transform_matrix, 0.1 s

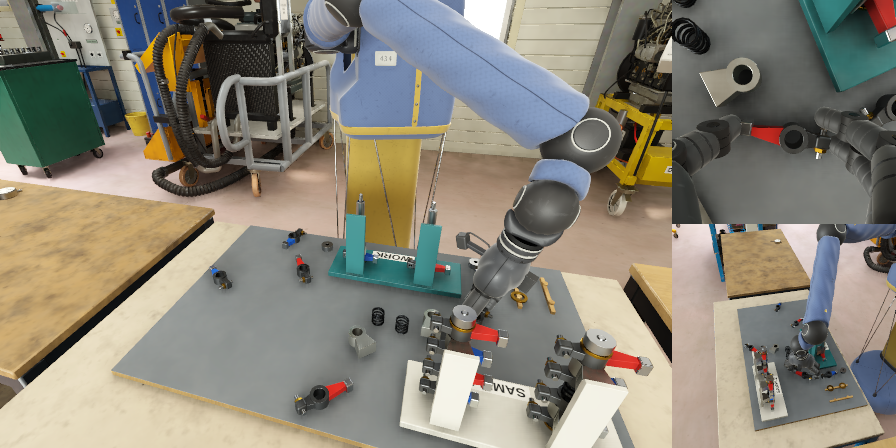R 867 35 43, -20 -15 -97, -71 70 4, 78, tips 0 -53 177, 15 39 177, -15 57 178. Base. Camera 1342 -215 525, -86 0 -51, 1 100 -1
matrix: -0.671 -0.713 -0.204 0.867 -0.699 0.700 -0.148 0.035 0.248 0.043 -0.968 0.043; gripper: 0.078; thumb: 0.000 -0.053 0.177; index: 0.015 0.039 0.177; middle: -0.015 0.057 0.178
base: 0.000 0.000 0.000

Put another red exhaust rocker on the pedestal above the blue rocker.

matrix: -0.671 -0.713 -0.204 0.867 -0.699 0.700 -0.148 0.035 0.248 0.043 -0.968 0.076; gripper: 0.064; thumb: 0.000 -0.039 0.175; middle: -0.015 0.037 0.176
